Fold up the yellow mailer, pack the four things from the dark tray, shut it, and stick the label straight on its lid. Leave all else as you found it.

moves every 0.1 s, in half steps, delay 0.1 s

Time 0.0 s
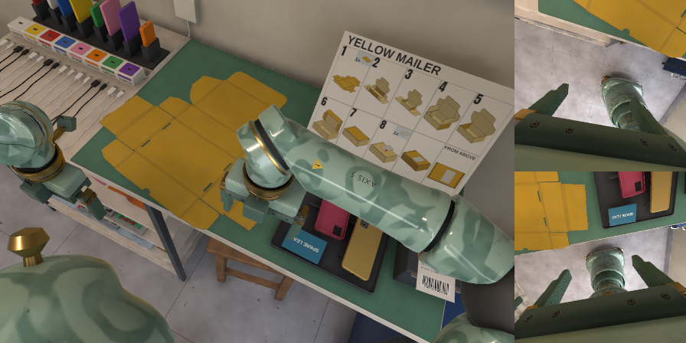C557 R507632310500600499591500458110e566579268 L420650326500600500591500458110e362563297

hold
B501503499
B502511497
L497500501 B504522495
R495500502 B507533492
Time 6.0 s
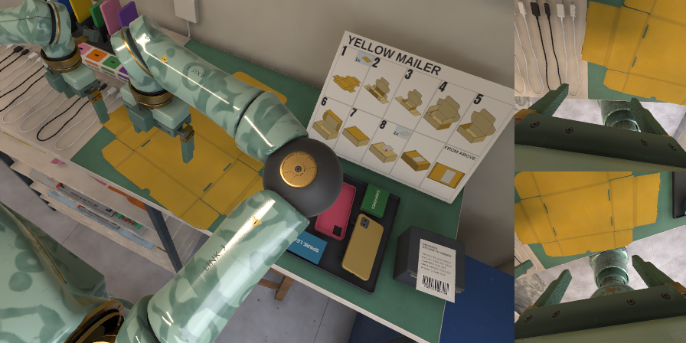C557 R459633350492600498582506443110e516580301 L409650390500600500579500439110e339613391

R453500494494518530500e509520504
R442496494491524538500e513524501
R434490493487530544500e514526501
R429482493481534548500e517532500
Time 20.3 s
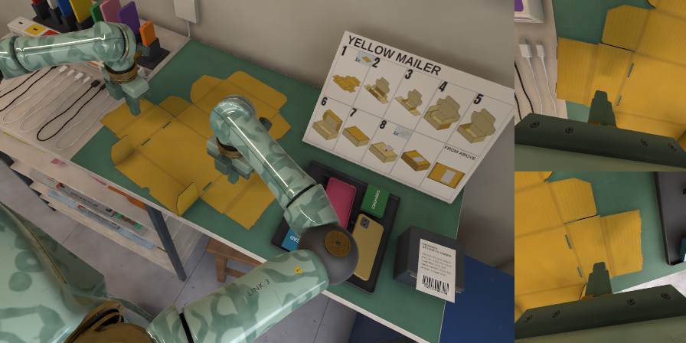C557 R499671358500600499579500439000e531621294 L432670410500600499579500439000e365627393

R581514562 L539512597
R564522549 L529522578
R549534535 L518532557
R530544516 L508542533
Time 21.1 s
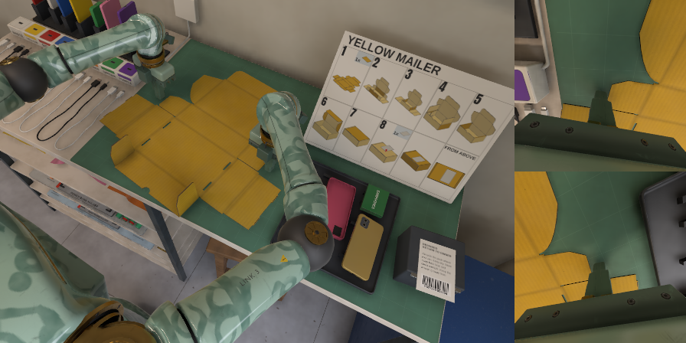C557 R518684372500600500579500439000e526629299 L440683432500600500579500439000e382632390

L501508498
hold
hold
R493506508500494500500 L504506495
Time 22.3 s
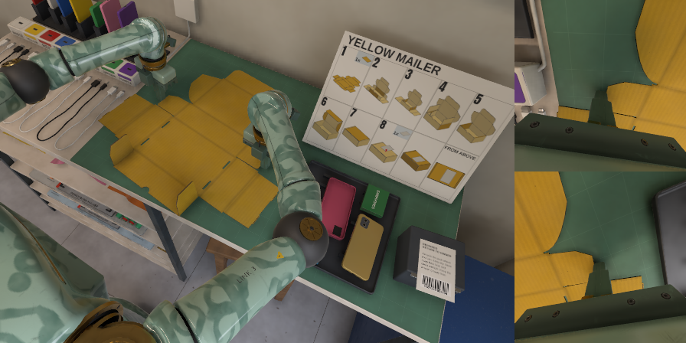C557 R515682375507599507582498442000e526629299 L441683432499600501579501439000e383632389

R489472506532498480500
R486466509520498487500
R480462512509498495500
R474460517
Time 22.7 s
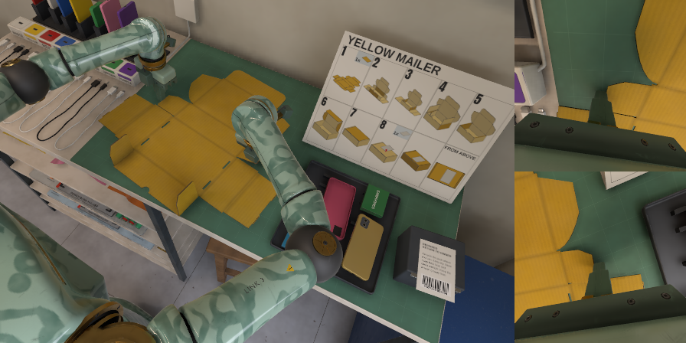C557 R514676376518596521582498442000e529627296 L441683432500600501579501439000e382632390

R470462522501500503500
R464468526494500509500
R458478530490502513500
R450494534489502523500
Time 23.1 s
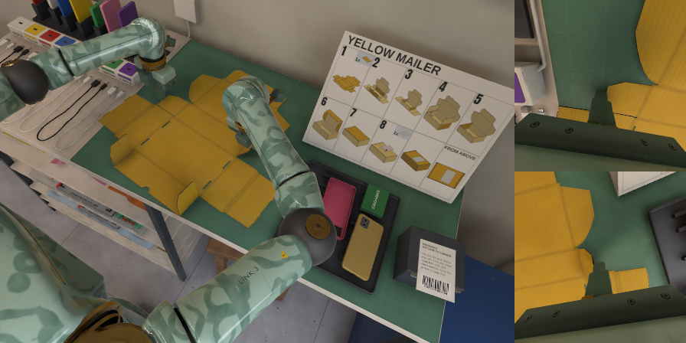C557 R507669381513597518581499442000e524622303 L441684432500600501579501439000e382632390

R449506536490500530500 L504504495
R454520533492500536500
R460530529494502536500
R466536525502502529500
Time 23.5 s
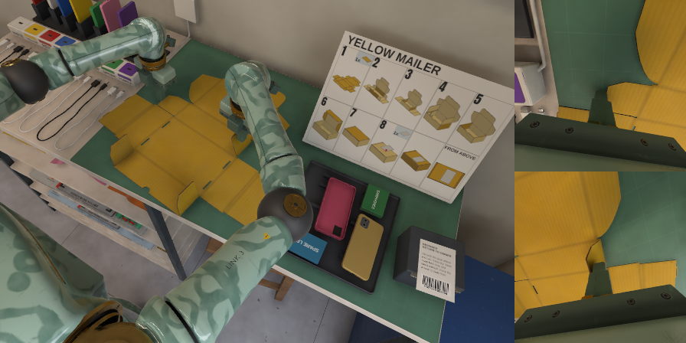C557 R497672388489599511579515441000e516625311 L441683432500600501579501439000e382632390

R473538519508500518500
R481536514507500509500
R488532508
R494526504 L504504495498506499500
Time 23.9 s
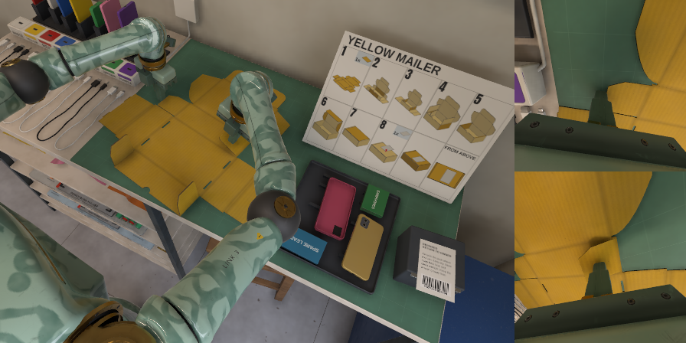C557 R493680392480597514577524441000e513630312 L441684432500600501579501439000e382632390

R497524501 L507504494498510499500
R500522500 L510504491
R500526500 L516504487
R500528500 L516502487
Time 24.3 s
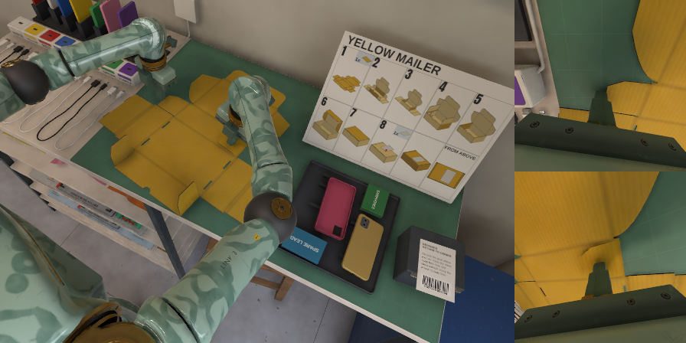C557 R492681392481597515577525441000e513632312 L441683432499600501577502436000e383632389

L516498487499502497500
L517494490506502490500
L517488490517504479500
L518480488526504474500
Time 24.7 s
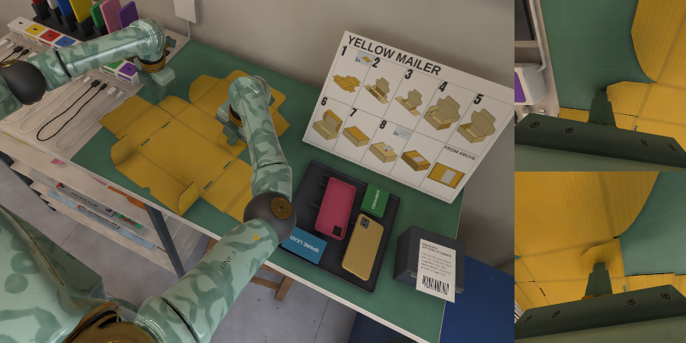C557 R492682392481597515577524442000e512632312 L441682432504599509577503436000e377634390

L521474485526504472500e435526502
L524468482514502480500
L528464479
L534464475497504497500
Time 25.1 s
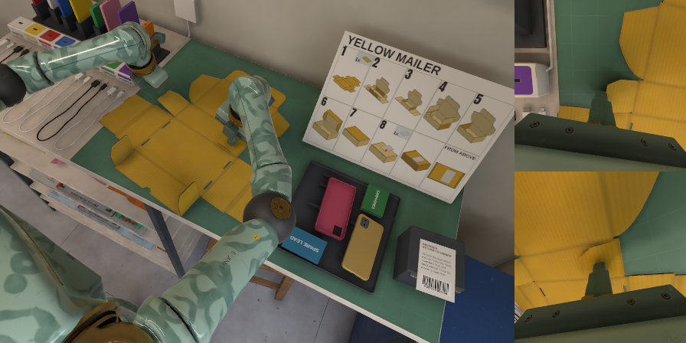C557 R492682392481597515577524442000e513632312 L443675430516596524578503437000e369635391

L539470472496504499500
L543476468490502503500
L549484464483500506500
L551500464472500506500
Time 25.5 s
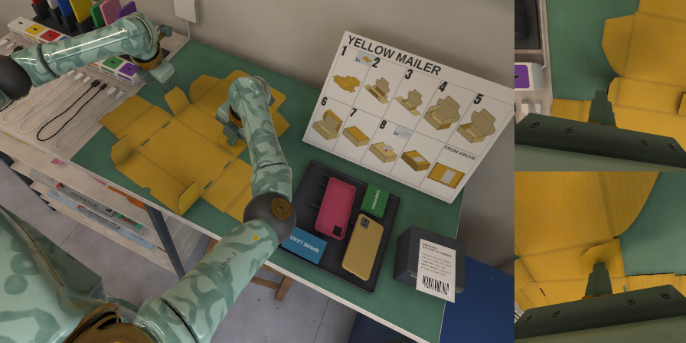C557 R492682392480597515577525442000e513632312 L451668424514597518577501436000e377631391

L550508466465498501500
L545522468464498499500
L542530471465498497500
L536538475473500491500
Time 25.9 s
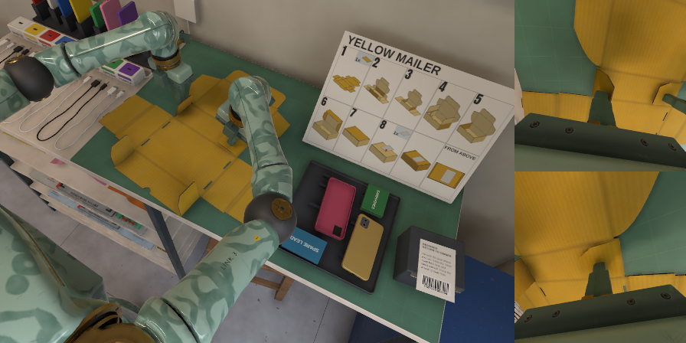C557 R492682392480597515577525442000e513632312 L460672416514599493578485439000e390629388

L530540480484500487500
L520538487
R500524500 L514532493
R500512500 L508528497
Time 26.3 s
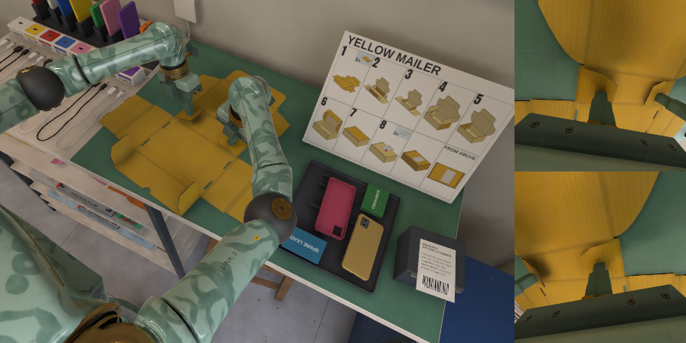C557 R492681392481597515577525442000e513632312 L465679413519597486577476440000e392634386

R500498500 L504524500
R500496500 L502514501
R500496500 L499512502
hold
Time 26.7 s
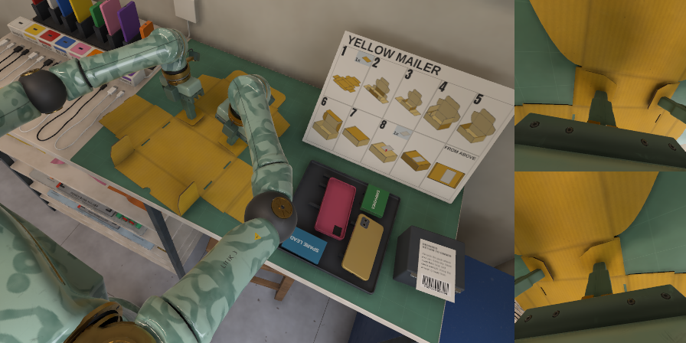C557 R492681392481597515577524441000e513631312 L465681413519597486577476440000e392635385

hold
hold
R502498501 L499508502
R506486496 L493490506
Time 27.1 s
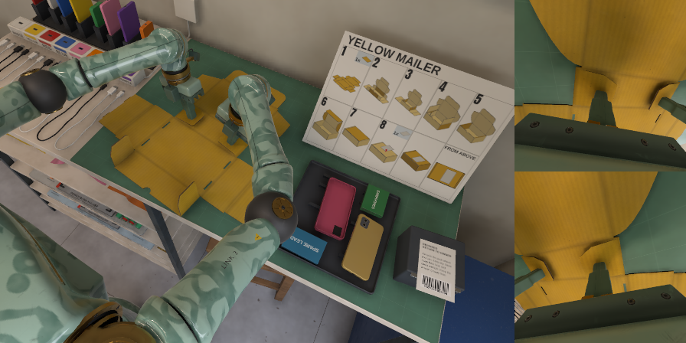C557 R492680392481597515577524441000e513631312 L465681413519597485577476440000e392635385

R514470491499500497500 L487466512501500503500
R528452479492500488500 L471444523509500510500
R541444467483500478500 L455440532517500522500
R554456457480500475500 L442456542520500525500
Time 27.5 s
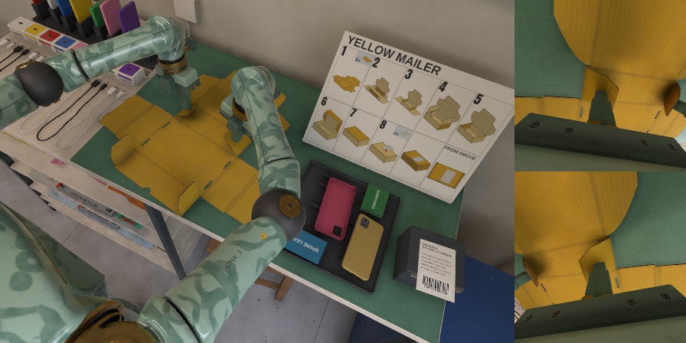C557 R498672388489599509579515440000e516625311 L460672417511599492578486439000e391628388

R559472455482500476500 L441472545518500524500
R540488469489500485500 L460486529511500515500
L486494509
hold
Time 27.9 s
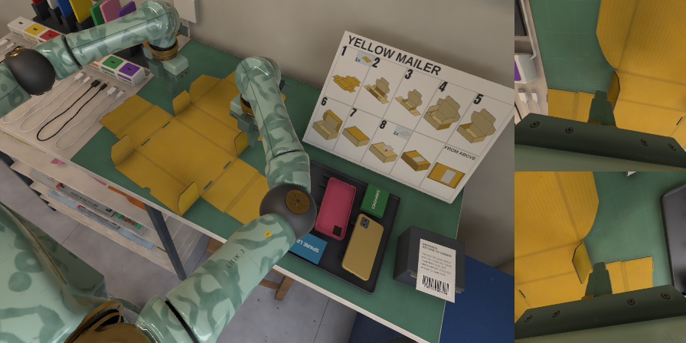C557 R506668381500600501580501439000e518620310 L452668423501600500579500438000e389625389

R498498499498500499500
hold
hold
hold
hold
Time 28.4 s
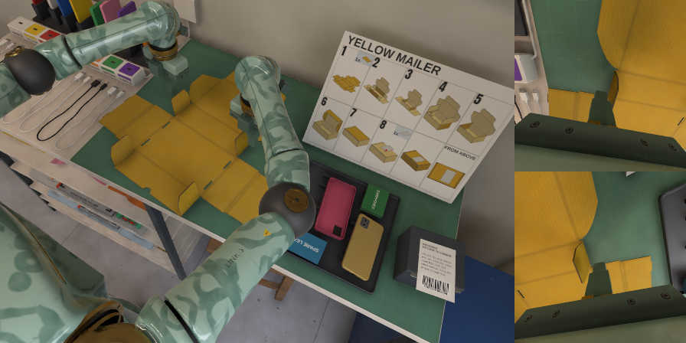C557 R506668381500600500580500439000e518620310 L452668424500600500579500439000e389625389

R477502454 L470500467
R452502410499500502500 L442500434
R435504388496500505500 L439500422498498499500
R429506392491500505500 L462502429494498498500
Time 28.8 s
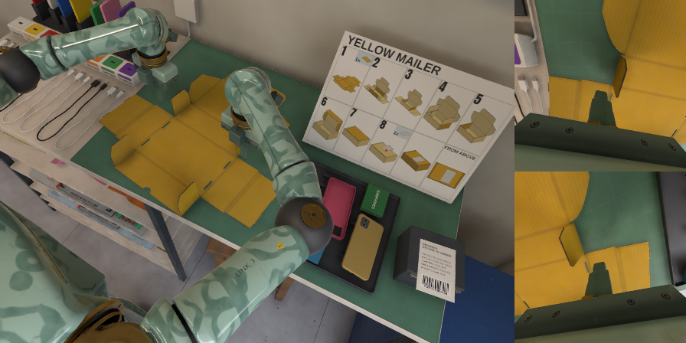C557 R498668367499600500580501440000e527620300 L443668413501600501579500439000e375627392

R428512396489500506500 L494508433494500498500
R426510399491500507500e521502470 L526508431495500496500
R423510396491498507500e517506474 L547508420
R425510397490498509500e512502481 L556510419497498497500
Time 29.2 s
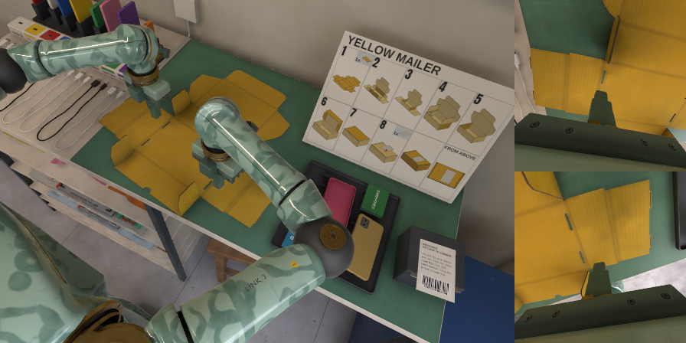C557 R482671345496600494580500440000e532620293 L447670398503600498579496439000e374628392

R432508406490500509500e510500487 L551522432495498496500
R438506419491500507500e501502496 L540532449495500496500
R445508448491500505500 L526544467497500497500
R451506478491498505500 L518548481498500495500
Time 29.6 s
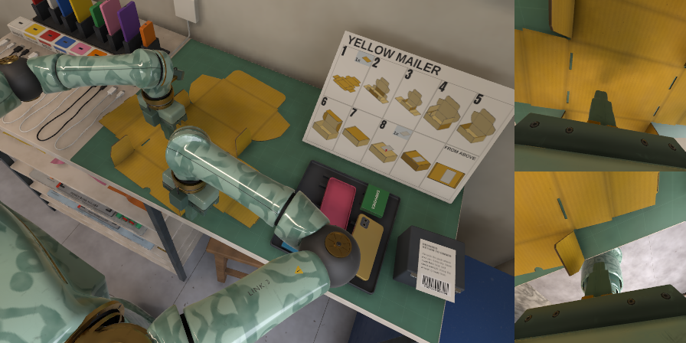C557 R469673329491599489580500440000e532620293 L455676387505600496580493440000e381633390

R454508514 L508542490
R458508535 L501530496
R474504526 L498522499
L498520499
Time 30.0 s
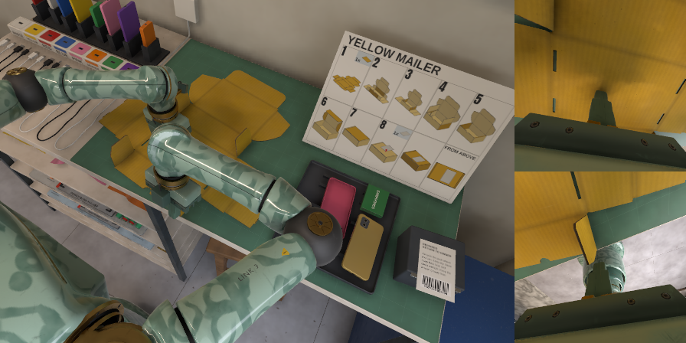C557 R461674333490598486581499441000e527621301 L457683386508600495580491440000e381638388

R499500502 L498522499
hold
R501500503
hold
hold
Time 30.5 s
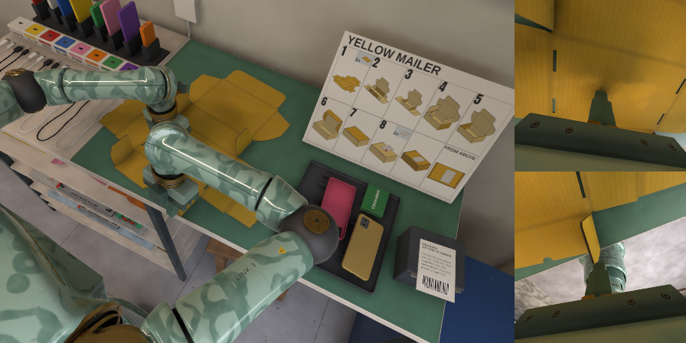C557 R461674333490598486581500441000e527621301 L457683386508600495580491440000e381638388

hold
hold
R503498503
hold
R501500503
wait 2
R506498511 L498524499
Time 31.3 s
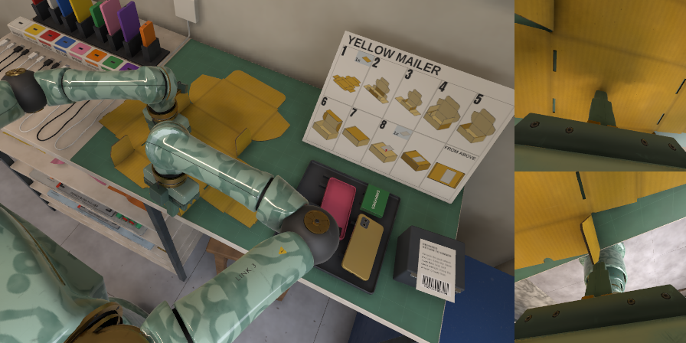C557 R461674334490598486581500441000e527621301 L457683386508600495580491440000e381638388

R514496519 L500526500
R515488521
R515482521
R521478528e499490502
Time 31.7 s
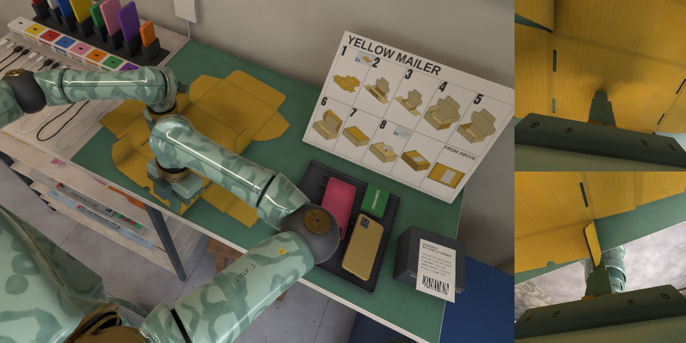C557 R463671337489598485581500441000e527619301 L457683386508600496580491440000e381638388

R525476534
R528478537 L498528499
R531480540503500497500
R534488544507502494500
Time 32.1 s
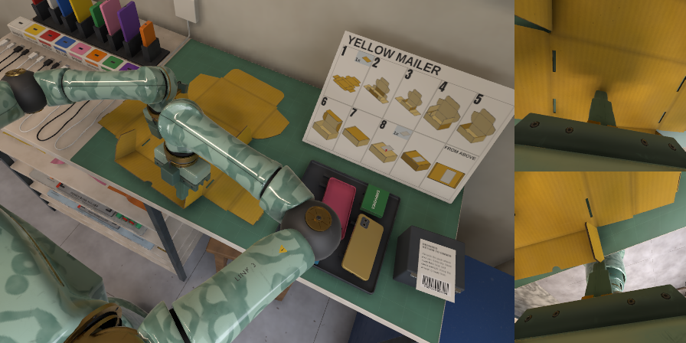C557 R468666343489598486581500441000e526616301 L457683386508600496580491440000e381638388

R536496545509500493500
R537506543510500491500
R537512543510500491500
R532520539507500494500
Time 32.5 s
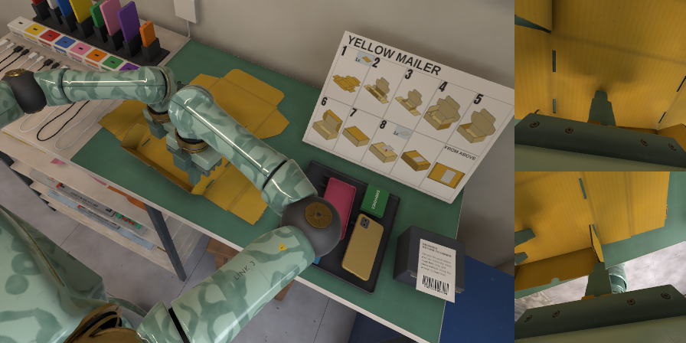C557 R474664351494600492581500441000e526615302 L457683386508600496580491440000e381638388

R528526533504500495500e497526503
R519524518
hold
R501514498500500500500
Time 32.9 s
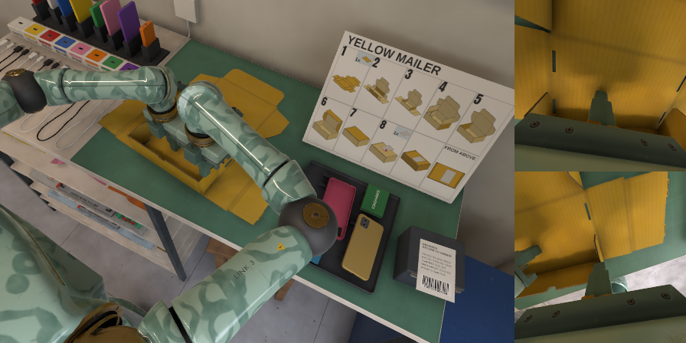C557 R478666356496600495581500441000e525617302 L457683386508600496580491440000e381638388

hold
hold
R512486518500500500500
R527460541503500497500
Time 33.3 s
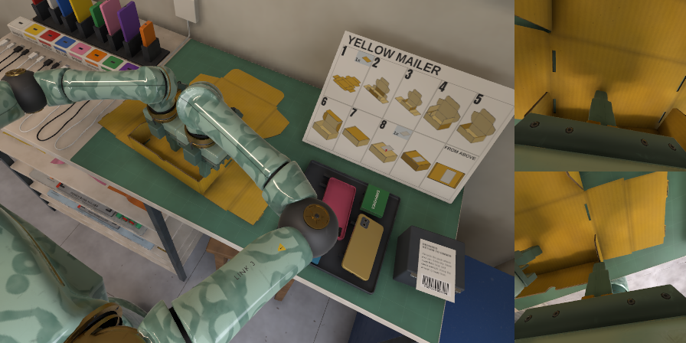C557 R479665357497600496581500441000e525616303 L457683386508600496580491440000e381638388

R542460562510500491500
R549480571516500487500
R561494585519500486500
R568502594521500485500e478526522
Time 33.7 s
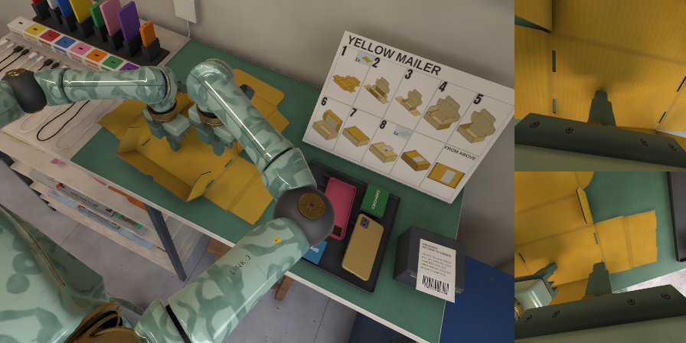C557 R489659372504600506581500441000e522614306 L457683386508600496580491440000e381638388

R573506598521500485500
R571508597521500485500
R564508588522500483500
R552512570522500483500
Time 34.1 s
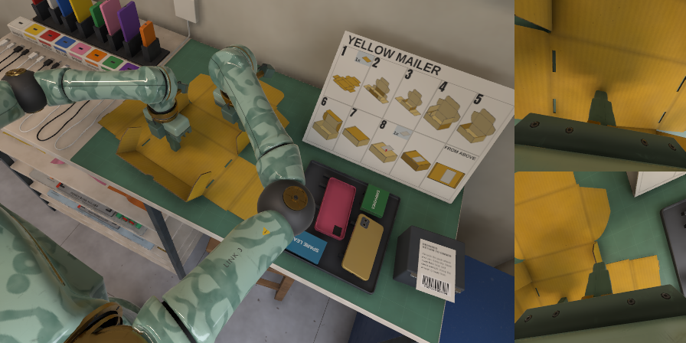C557 R503660391515597520580500441000e516619312 L457683386508600496580491440000e381638388

R535526548520500487500
R520544530515498489500
R509558514509500493500
R502560505
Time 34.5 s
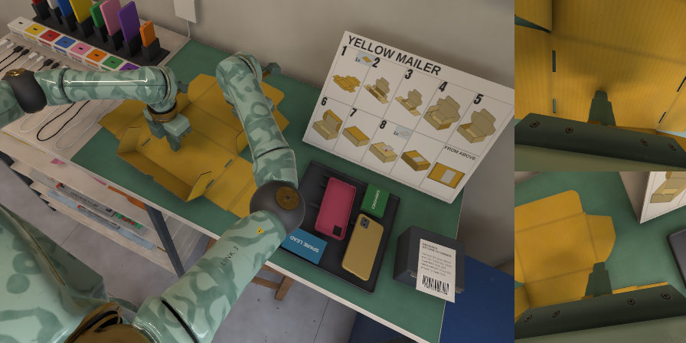C557 R508668398522593529581500441000e514624312 L457683386508600496580491440000e381638388

R500540500503500499500
hold
hold
R501502503
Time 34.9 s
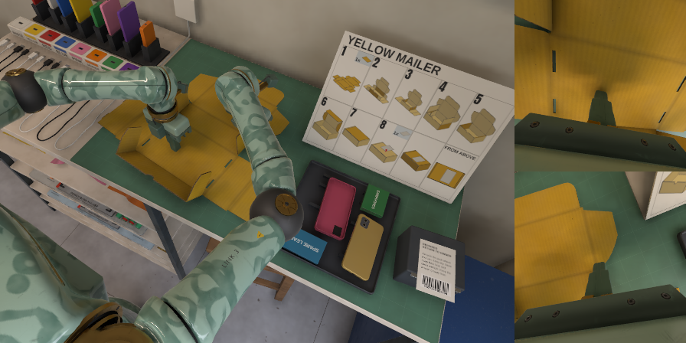C557 R508673398522593530580500441000e515627312 L457683386508600496580491440000e381638388

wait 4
R499504502
hold
hold
hold
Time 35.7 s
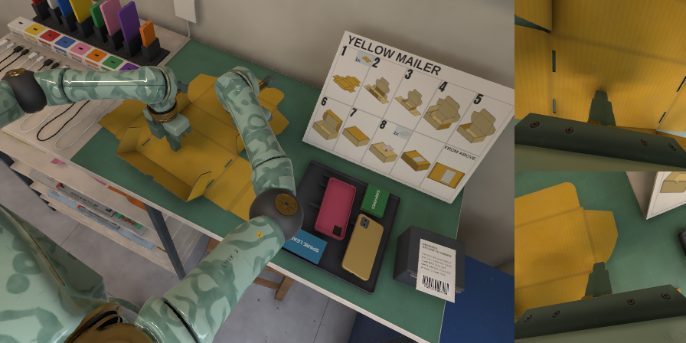C557 R508673398522593530580500441000e515627312 L457683386508600496580491440000e381638388

R493502501500496500500
R486498499500494500500
R485490494
R484484487
R483480478
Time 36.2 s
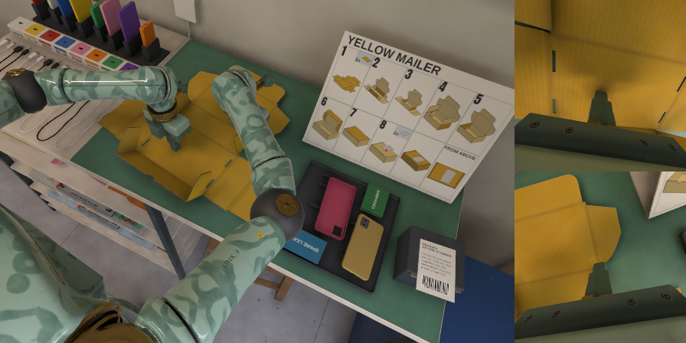C557 R506671397522592531582500443000e516626311 L457683386508600495580491440000e381638388

R479478472
R475478466
R472482463
R471490460
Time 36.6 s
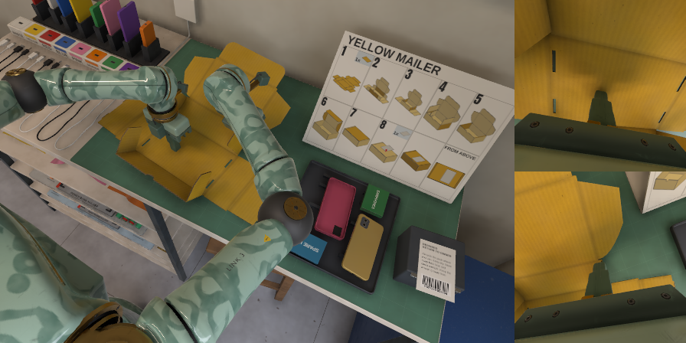C557 R502666391523592532582500443000e520624308 L457683386508600495580491440000e381638388

R471498460
R471506458
R473512459
R476520463
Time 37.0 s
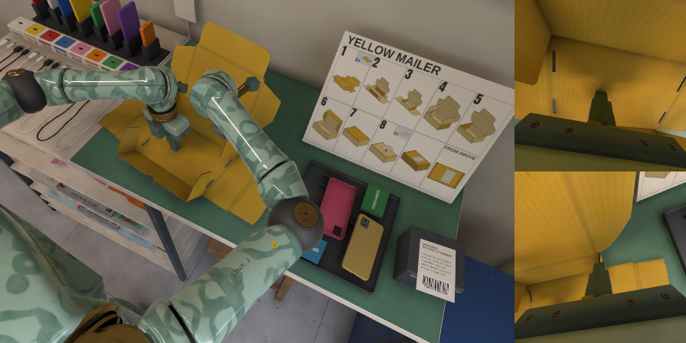C557 R496664383522592532582500443000e523623304 L457683386508600496580491440000e381638388

R480526468
R487526480
R495524491
R497522497
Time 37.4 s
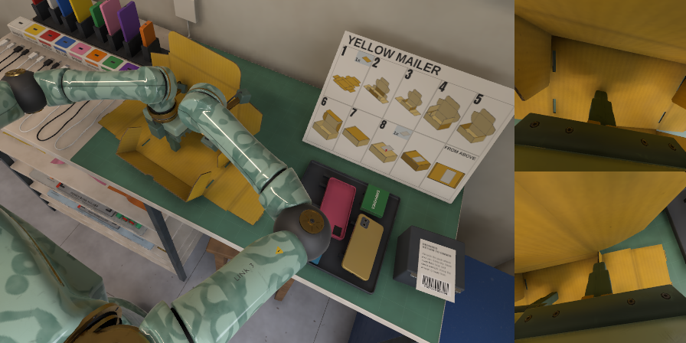C557 R492666377522592532582500443000e524623303 L457683386508600496580491440000e381638388

R499524497
hold
hold
R503524503 L499504493
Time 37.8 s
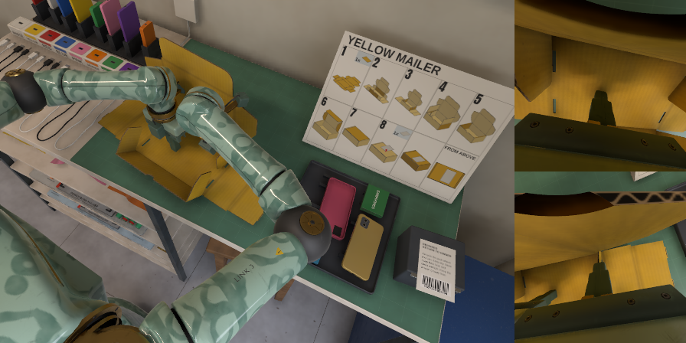C557 R491667376522592532582500443000e525624302 L457683386508600496580491440000e381638388

R502528501 L500480489
L503458488
L504444491500502500514
L505444493499516502509e511470504
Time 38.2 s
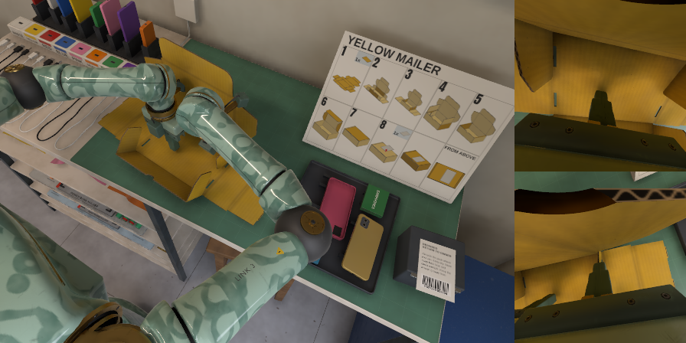C557 R491667376522592532582500443000e525624302 L457677384507600495580491440000e382632390

L505448493499534502509
L503454493502552501500
L500460496504564501521
L494468498504568501500
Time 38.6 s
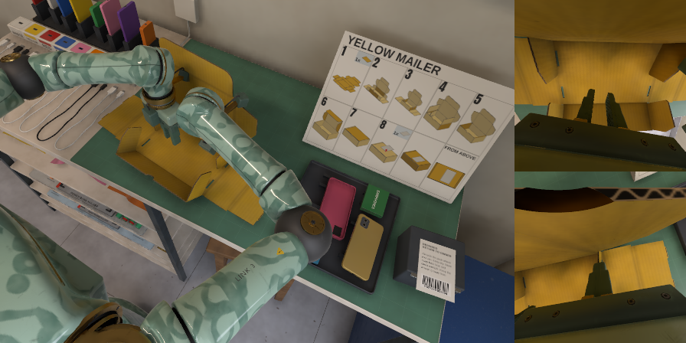C557 R491667376522592532582500443000e525624302 L457666382506600495559493420034e384627390

L489476500503570503514e503498499
L480482503503570503500e496504500
L473488504504568501513e486506503
L460492508504568501500
